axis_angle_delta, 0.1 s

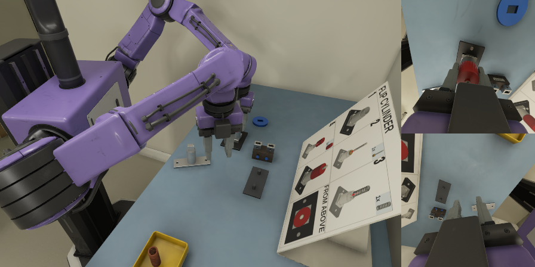R 465 -126 162, 0 0 -100, -96 -29 0, 38. L 507 115 67, 0 0 -100, 97 -22 0, 43. Base. Camera 494 -570 574, -12 77 -62, 99 13 -3

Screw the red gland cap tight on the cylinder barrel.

right position: 0.0 0.0 0.0
left position: 0.0 0.0 0.0; rotation: 0.00 0.00 -1.00 34.4; gripper: 3.3
base: 0.0 0.0 0.0
